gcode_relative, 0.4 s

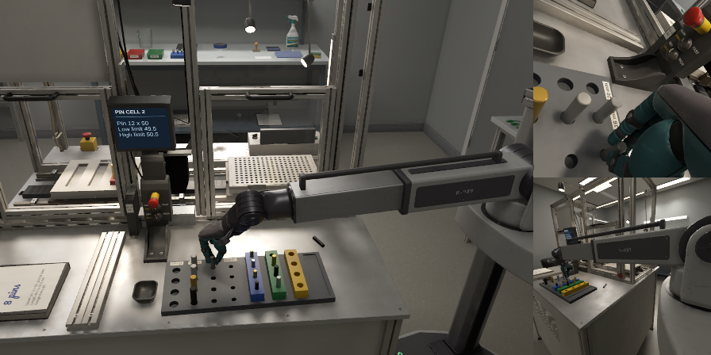R 840 -229 944, 0 -1 -100, 61 -80 0, 3, tips 15 38 122, 24 57 122, 6 57 123, -8 31 75, -17 31 66. Base. Camera 1042 682 1718, -32 -81 -49, -94 35 2

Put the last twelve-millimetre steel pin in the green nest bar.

G91 G1 X-0.1 Y0.3 Z6.9 A0.0 B0.0 C0.0 S0.0
M100 (index) -0.3 -0.5 -0.9
M100 (ring) 0.3 -1.6 -5.5
M100 (little) 0.7 -1.8 -6.5
